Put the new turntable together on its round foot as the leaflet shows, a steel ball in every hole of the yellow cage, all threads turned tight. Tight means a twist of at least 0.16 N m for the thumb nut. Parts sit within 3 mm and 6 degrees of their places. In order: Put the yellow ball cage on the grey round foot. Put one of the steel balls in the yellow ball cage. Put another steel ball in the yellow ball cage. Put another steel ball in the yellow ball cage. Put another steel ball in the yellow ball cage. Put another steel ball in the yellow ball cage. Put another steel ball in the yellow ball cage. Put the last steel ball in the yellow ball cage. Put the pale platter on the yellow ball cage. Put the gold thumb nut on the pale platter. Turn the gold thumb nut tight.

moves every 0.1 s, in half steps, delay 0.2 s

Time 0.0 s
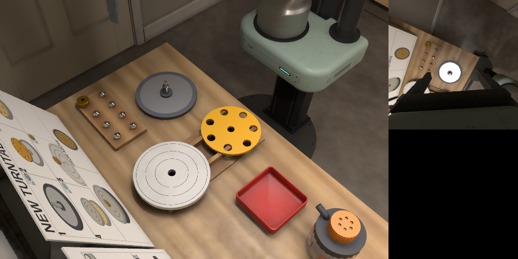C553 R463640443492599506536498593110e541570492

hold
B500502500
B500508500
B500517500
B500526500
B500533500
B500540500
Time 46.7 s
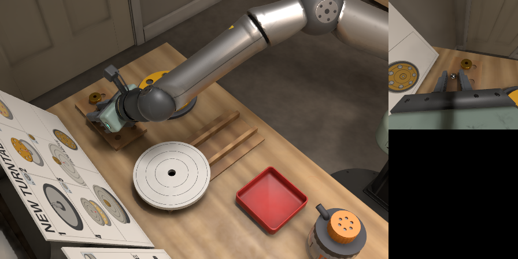C553 R439694413430559540549500587027e559626420

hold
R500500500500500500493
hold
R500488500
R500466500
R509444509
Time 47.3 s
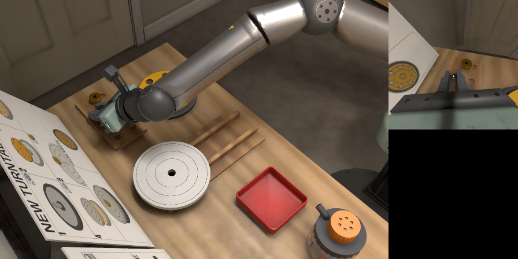C553 R439695413430559540549500587016e559626420

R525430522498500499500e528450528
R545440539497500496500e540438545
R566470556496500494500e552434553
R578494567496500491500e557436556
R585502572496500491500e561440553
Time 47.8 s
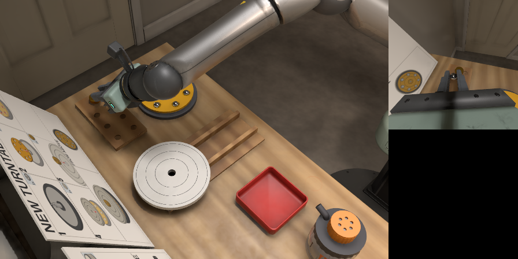C553 R445681417430560539549500587016e565615425

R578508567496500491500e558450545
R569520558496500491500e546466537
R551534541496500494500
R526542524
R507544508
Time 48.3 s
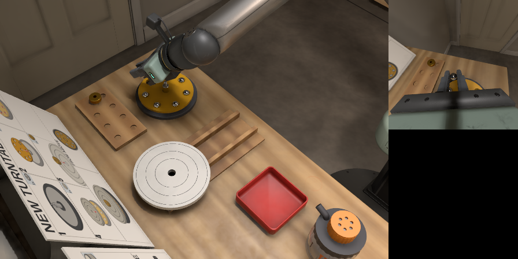C553 R466682435434566536548500587016e580601438

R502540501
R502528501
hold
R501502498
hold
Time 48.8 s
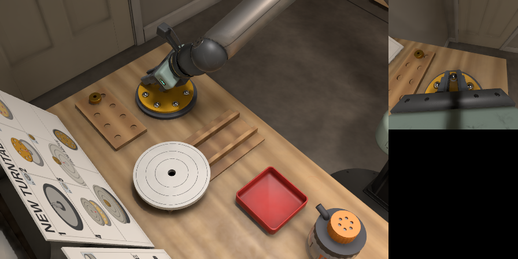C553 R469692438435567536549500587016e579603440

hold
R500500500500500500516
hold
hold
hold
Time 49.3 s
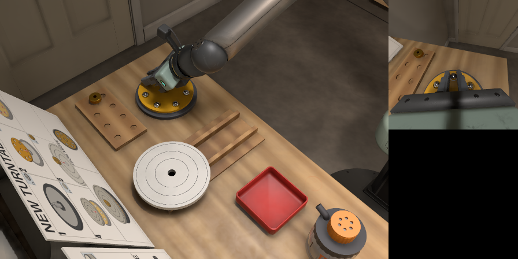C553 R469692438435567536549500587016e579603440

R500488500
R500468500e511488501
R508448488494500499500e525474504
R522440471480498499500e541460507
R538448447466496501500e554456514
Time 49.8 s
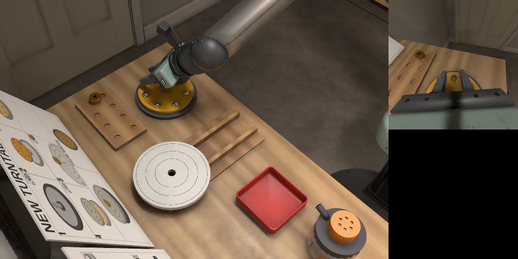C553 R469689438435567536548500587032e580601440

R553474431453496501500e555464524
R559494418445494499500e554474530
R561498414442492500500e549482536
R561496414442492500500e546490541
R561494414442494500500e541500548
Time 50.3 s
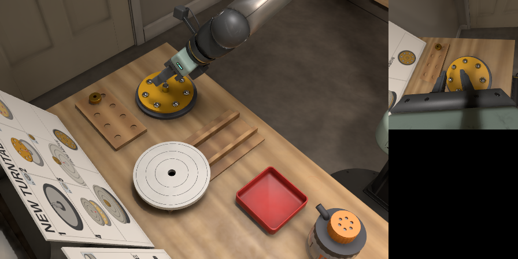C553 R480679422434575509546530584032e594591444

R561494414442494500500e535510554
R563494415441492501500e529516553
R561496414442492500500
R560502412444492501500
R543514428455494500500
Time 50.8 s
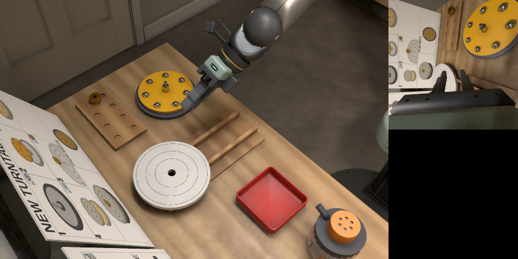C553 R497677399434567465540570558032e605591455

R519528454476496499500
R501530480489498499500
R498516490
hold
hold
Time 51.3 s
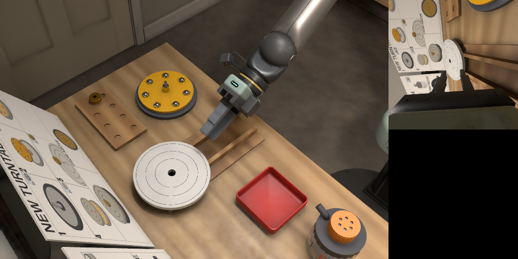C553 R506681383436552443539586534032e601592453

hold
R489510495498500504538
R478520486496500507500
R471524478495500506500
R472524479495500506500
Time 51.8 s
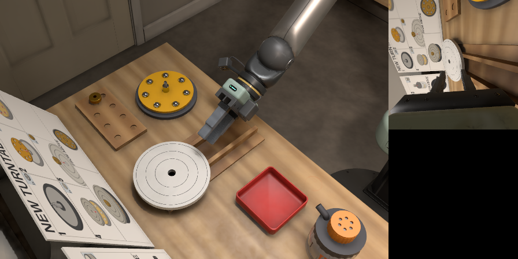C553 R504683382435550442537587533053e599592452

R474520480
R480512483499500502500
R491500491496500504500
R500492500491502509500e497508510
R503486504489502512500
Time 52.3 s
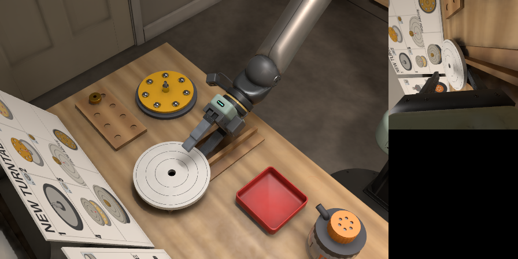C553 R497688377433545440533589530070e590597448

R503484504488500514500
R504486502489500512500
R502490501491500509500
hold
hold
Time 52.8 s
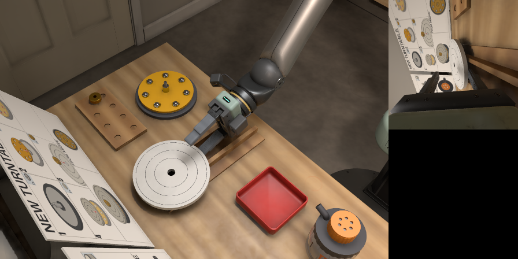C553 R498684378429531437523595521070e589599451

R500498500
hold
R502500501500500500460
R502500501500500500460
R500500500500500500460
R498500499500500500469
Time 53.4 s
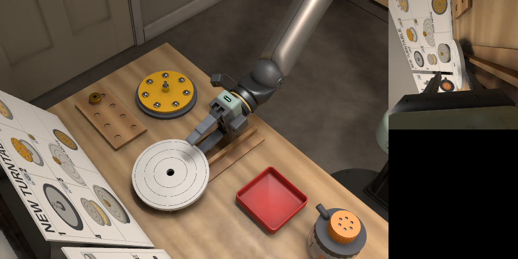C553 R498684378428530437522595520044e589600452

hold
hold
R502496501499500502500
R508480506496504507500
R512460517493508510500
R506454546489510512500
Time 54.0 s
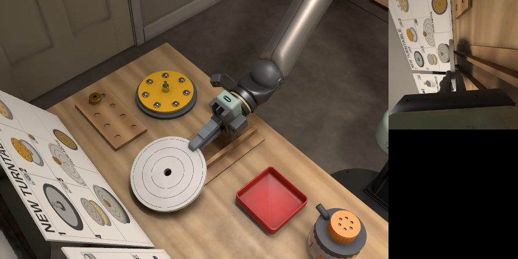C553 R498684378428529437522596520010e589600452

R495460576488510514500
R490478596491510513500e531516554
R486494603492508512500
R486502607492508512500
R488506608493508510500
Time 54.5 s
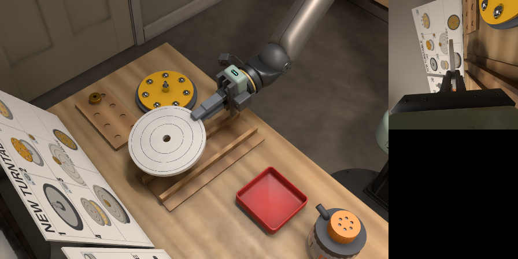C553 R498675393420517442513599511010e597598458

R495510607493508510500
R500514606493508510500e525540553
R503516605492510512500
R504520598493508510500
R502528566495506506500
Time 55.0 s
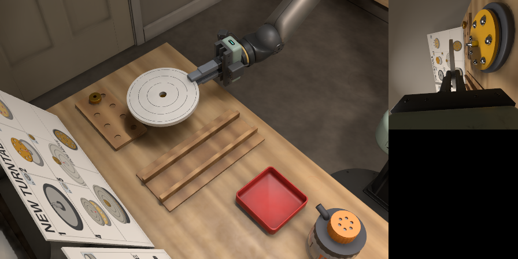C553 R496677423416506447505600504010e604606472

R501532534
R500520513
R501506503499500502500
hold
hold
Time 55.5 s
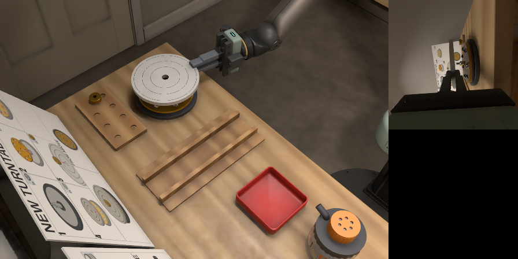C553 R497684439413500451500600500010e606615480

R498508499
R498520499
R498524499
R500522500
R500520500
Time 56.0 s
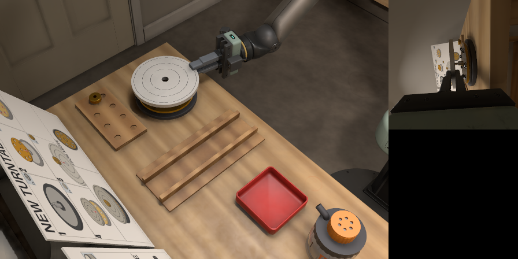C553 R497686438413500451500600500010e605617480

R500518500e496516507
Re501512507
R500502500
hold
hold
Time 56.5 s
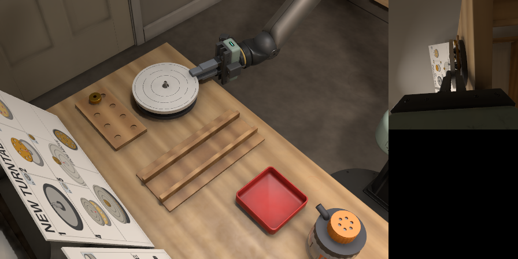C553 R497691438413500451500600500010e603621482

hold
R500500500500500500510
R500500500500500500508
hold
hold
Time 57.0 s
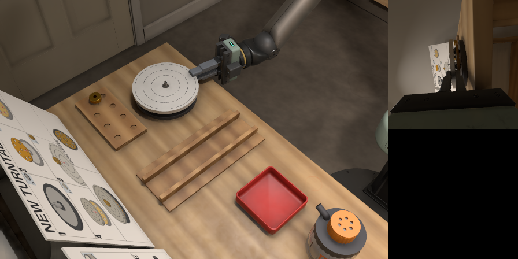C553 R497691438413500451500600500020e603621482

R504500502
R520500510
R533492519
R533466519
R522442509506502496500
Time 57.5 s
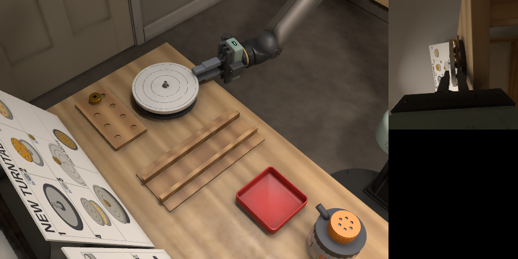C553 R500691440413499451499600500018e605621483

R502438487522504491500e527412451
R485448468537508485500
R477468457546510481500
R476482454548510480500
R476488459551512479500
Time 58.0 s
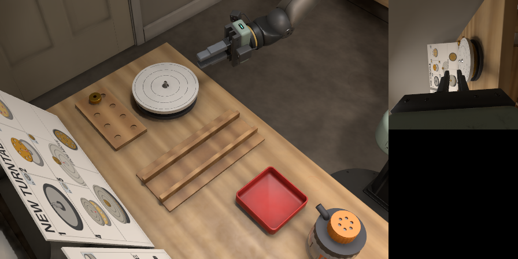C553 R501677437412516456508598519018e612602472

R476488459551512479500
R477488457552512477500
R477488461549510478500
R479488462540506478500
R480494465531502478500
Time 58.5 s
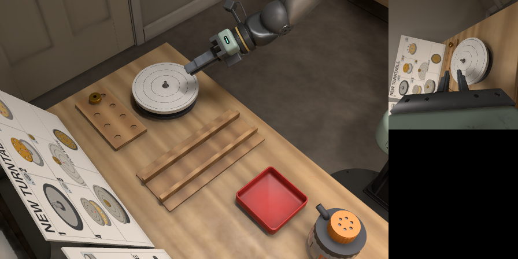C553 R495674425415550481530574560018e608582441

R480498465529500479500
R473502455528498472500
R467506441528494463500e457512438
R463514436525488455500e439528465
R462520434519484449500e423548488
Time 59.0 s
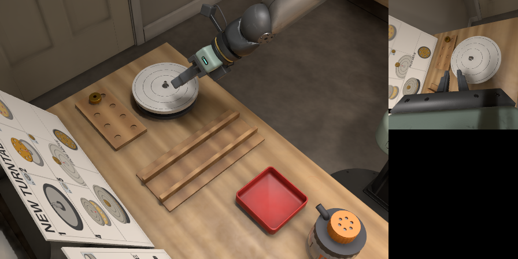C553 R488673414430572499544544578018e603578418

R464524435511482447500e411564500
R465526435504482448500e402580495
R467524441501482449500
R470522444501482453500
R476518454502486461500
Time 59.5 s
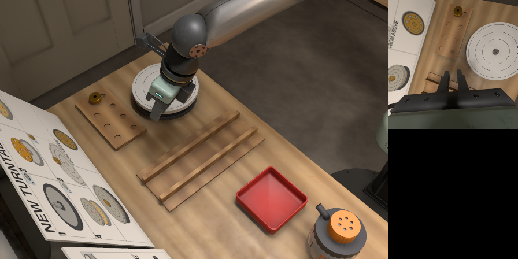C553 R478679396471596501543512589018e582592413

R481514463502490470500
R487508478500494482500
R495502493499498493500
hold
R499500502
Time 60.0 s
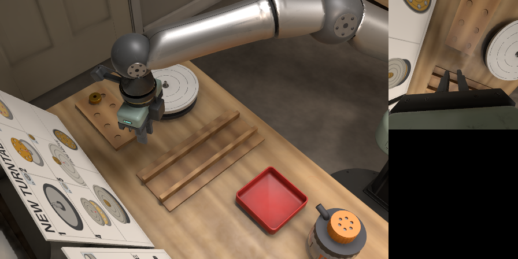C553 R473683386500600500535500594018e562619405

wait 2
B500499500
B500492500
B500480500
B500465500
B500453500
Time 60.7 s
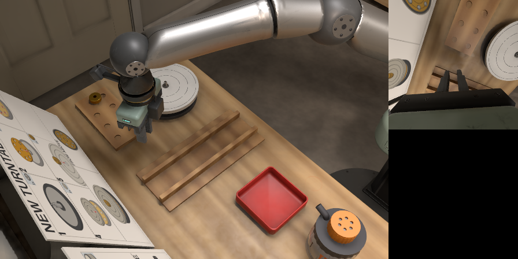C553 R472683387500600500535500594018e560619405

B500445500
B500441500
B500442500
B500446500
B500454500
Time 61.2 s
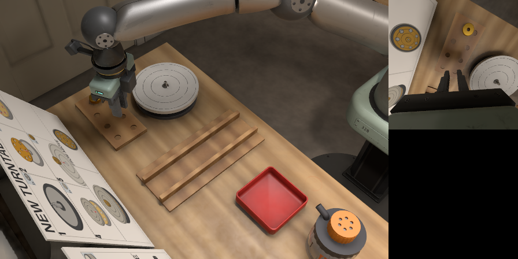C553 R455683406500600500535500594018e544619425

B500464500
B500478500
hold
hold
hold
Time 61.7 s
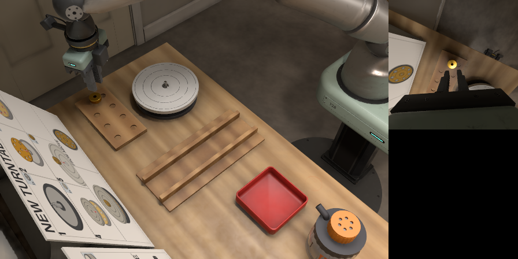C553 R440683424500600500535500594018e529619443

hold
hold
R500502500500500500526
R496514500
R491526500
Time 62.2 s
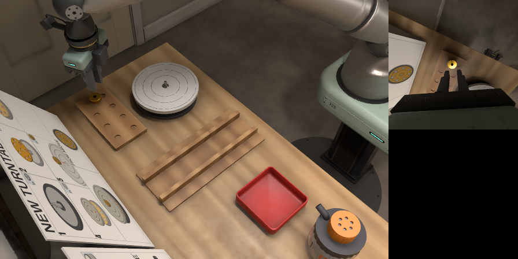C553 R440683424500600500535500594018e529619442

R488534501
R490536502
R493534501
R496528498
R500524500
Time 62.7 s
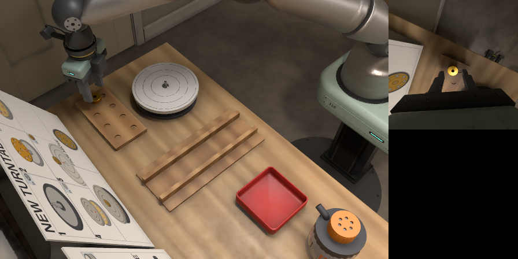C553 R438691424500600500535500594044e527624442

R500522500
R500512500
hold
hold
hold
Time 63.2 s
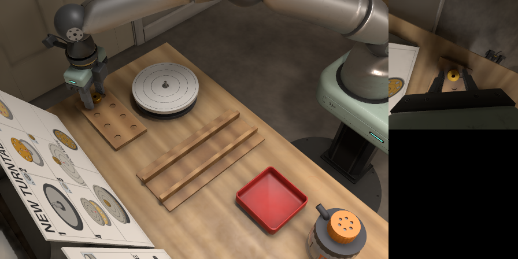C553 R438696424500600500535500594044e526626442

R500500500500500500460
R500500500500500500460
R500500500500500500468
hold
R500496500
R500478500
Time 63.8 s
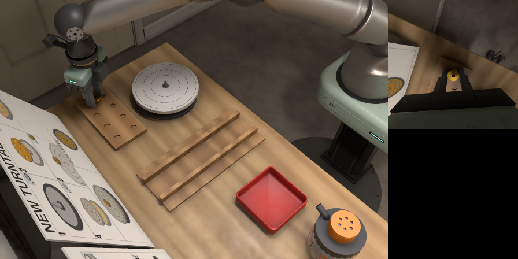C553 R438696424500600500535500594028e526626442

R502456501
R517438502500496500500
R538430506500490500500
R567442509500484500500
R590468512501478498500
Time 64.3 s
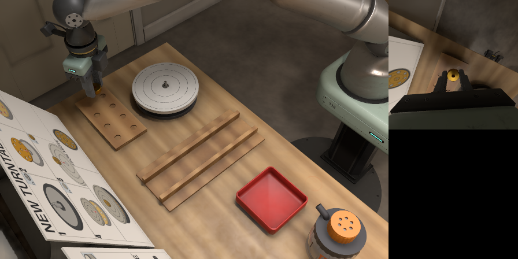C553 R440686424500600500533500594028e528622442

R603482514501476498500
R605486513498476499500
R605488515498478499500
R598490514501478498500
R578492510501482498500
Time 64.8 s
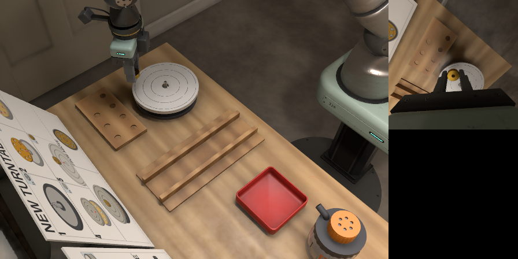C553 R466678428499600500513501599028e547594451

R555494507501488498500
R527498505
R507500499500498500500
R498500499
hold
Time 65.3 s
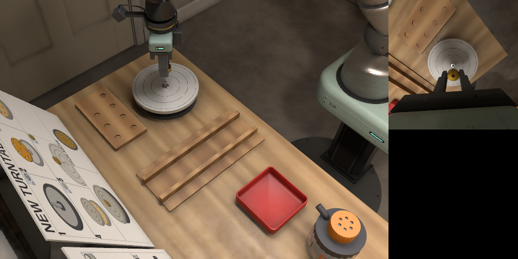C553 R482676430500600500501500600028e562583454

R500502500
R498518499
R498536499
R498542499
R498536499
R498528499
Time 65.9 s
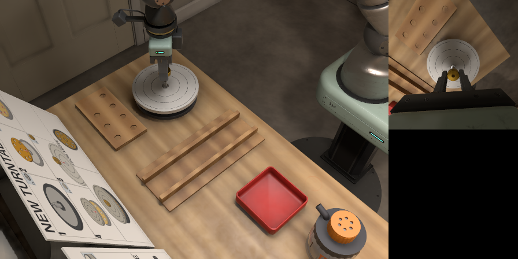C553 R481680429500600500501500600028e560584454

R500520500
R500512500
hold
hold
R500502500498546499500
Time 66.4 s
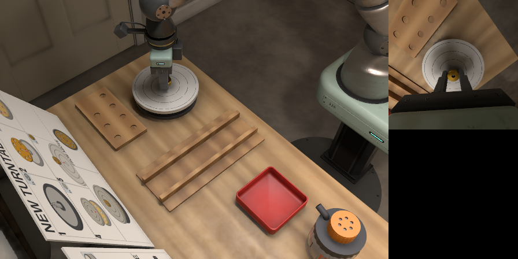C553 R481687430500600500501500600027e557586454

R501502498498592499500
R501502498500608500500
R499502497500610500500
R499502497500610500500
R499502497500610500500
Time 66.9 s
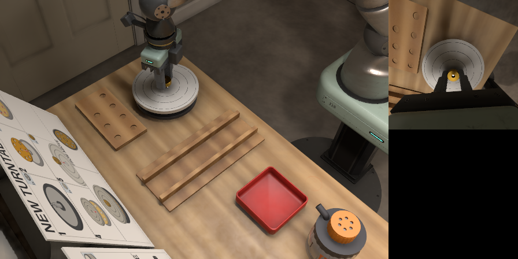C553 R481687430500600500552500585027e558585450

R497502496500612500500
R497502496500612500500
R497502496500610500500
R496502496500610500500
R496502496499610502500
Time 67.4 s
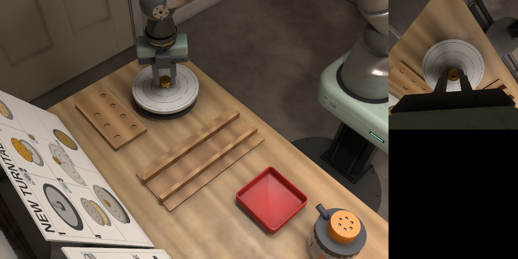C553 R482687430500600500600500497027e559584442

R496502496499610502500
R496502496499610502500
R495502497499612502500
R495502497499612502500
R495502497500610500500
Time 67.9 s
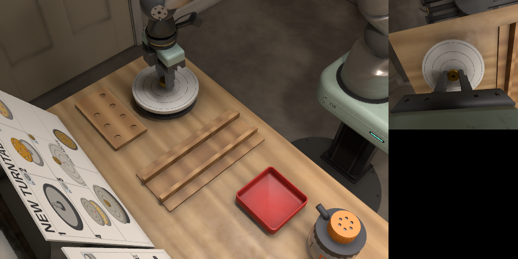C553 R482687430501600500548500412027e560584435

R494502499500610500500
R494502499502612501500
R494502499502612501500
R493502501502610501500
R495502502502610501500
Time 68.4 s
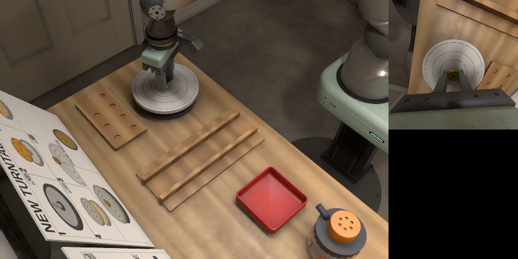C553 R482687429501600500447500415027e561585428

R495502502502610501500
R495502502502612501500
R496502503500612500500
R496502503500610500500
R497502501500610500500
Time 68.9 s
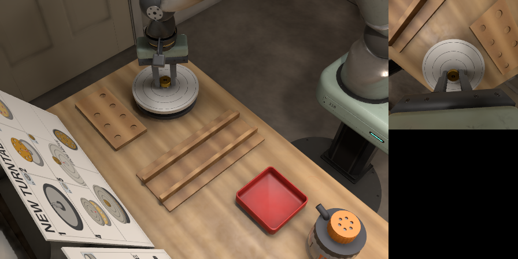C553 R481687429500600500400500503027e561587419

R499502502500612500500
R499502502501612498500
R499502502501610498500
R500502500500606500500
R500504500500596500500
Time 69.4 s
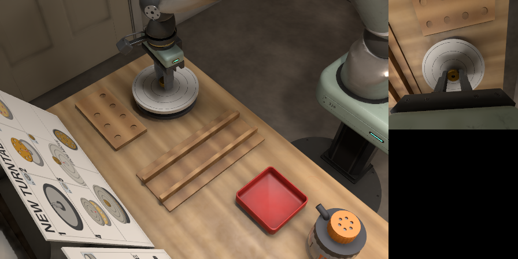C553 R481687429500600500453500588027e561591410

R500504500501576498500e496530455
R500502500500544500500
hold
hold
R501504498500500500511
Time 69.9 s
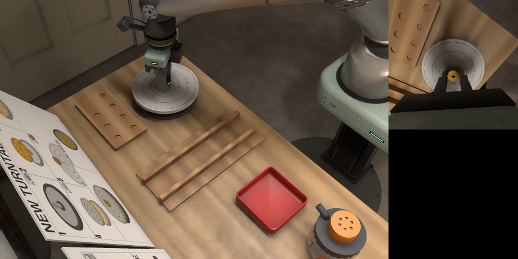C553 R481688430500600500527500596027e561597401

hold
hold
hold
R500498500500492500500
R500498500500454500500
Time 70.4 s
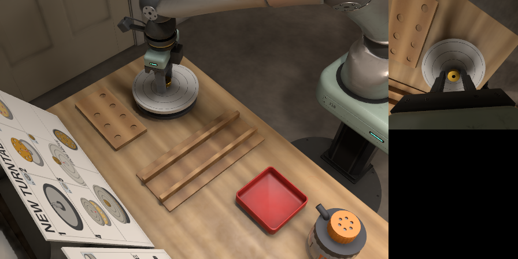C553 R481688429500600500528500596038e561597400

R500500500500412500500
R499500502500394500500
R498500499500390500500
R498498499500390500500
R500498500500390500500
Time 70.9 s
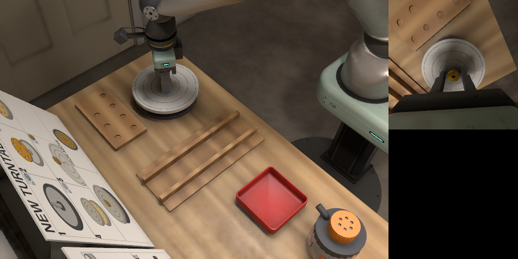C553 R481688429500600500473500596038e561593406

R500500500500392500500
R500500500500392500500
R500500500498390499500
R502500501498390499500
R500500500500392500500
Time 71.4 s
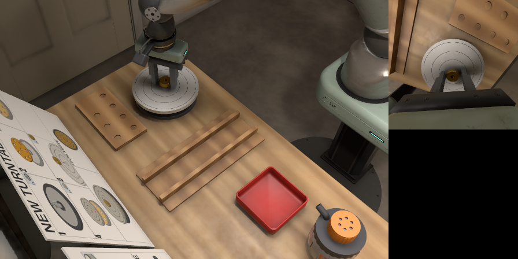C553 R481688429500600500403500525038e561589415

R500500500500392500500
R500500500500390500500
R500500500500390500500
R500500500500392500500
R500500500498392499500
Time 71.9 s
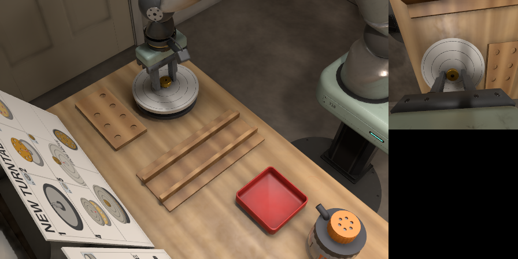C553 R481688429500600500430500428038e560586424

R500500500498390499500
R500500500500390500500
R500500500500392500500
R500500500500392500500
R500500500499390502500
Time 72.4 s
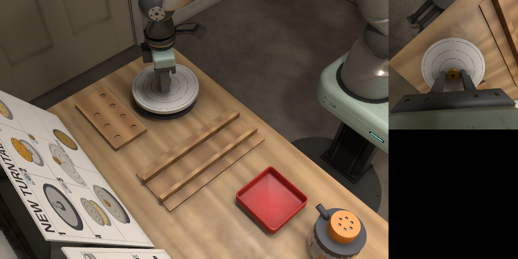C553 R481688429500600500527500404038e560585433

R500500500499390502500
R500500500500392500500
R500500500500392500500
R500500500500390500500
R500500500500390500500
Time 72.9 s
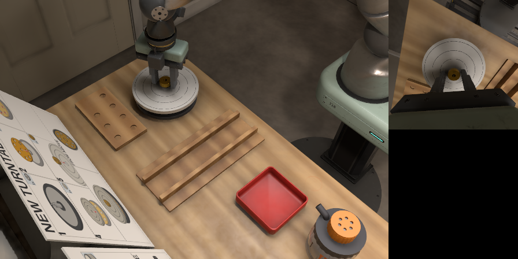C553 R481688429500600500597500475038e559584440

R500500500500392500500
R500500500500392500500e497502519
R500500500500390500500
R500500500500398500500
R499500502500438500500
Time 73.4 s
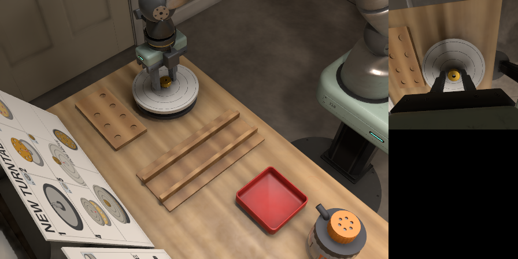C553 R481688429500600500570500572038e558585447

R500500500500480500500
hold
hold
hold
hold
